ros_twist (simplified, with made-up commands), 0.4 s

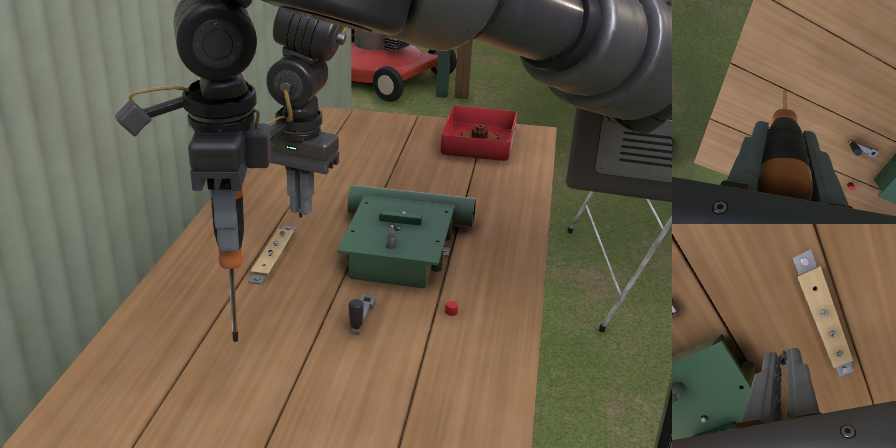R 531 -1 110, 1 0 -100, 99 -11 1, 8. L 451 390 293, 0 0 -100, 30 -95 0, 29. Base. Camera 98 1060 721, 29 -82 -49, -94 -33 -1

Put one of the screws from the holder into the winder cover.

right_twist: {linear: {x: -0.142, y: -0.092, z: -0.027}, angular: {x: -0.01, y: -0.01, z: 1.64}}
right_gripper: {position: 0.000}
left_twist: {linear: {x: 0.000, y: 0.000, z: 0.000}, angular: {x: 0.00, y: 0.00, z: 0.00}}
left_gripper: {position: 0.000}
cmd_vel: {linear: {x: 0.000, y: 0.000}, angular: {z: 0.000}}
